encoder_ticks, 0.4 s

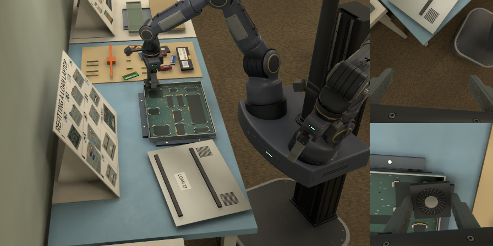R joints -16 31 -60 97 11 54 -32, 410 -435 835, -1 -3 -100, -18 -98 3, 54. L joints -2 1 -27 69 -1 102 -94, 359 411 1114, 11 -26 -96, -92 -39 0, 110. Torso joints 400. Base. Camera 1066 1133 1907, -36 -71 -60, -89 45 1
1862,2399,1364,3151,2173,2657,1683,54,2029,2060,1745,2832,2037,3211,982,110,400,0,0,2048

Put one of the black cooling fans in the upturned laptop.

1803,2407,1345,3210,2210,2620,1794,44,2030,2059,1745,2833,2038,3210,981,110,401,0,0,2048
